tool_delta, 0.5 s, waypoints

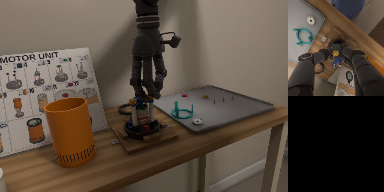R 12 171 518, 0 100 0, -56 0 -83, 6, tips 0 -20 176, 15 -2 174, -15 17 178. Base. Camera 307, -2 32 95, 100 7 0

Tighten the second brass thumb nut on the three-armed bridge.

R498495501500500422506t500498500i500507501m500503500 B500500500
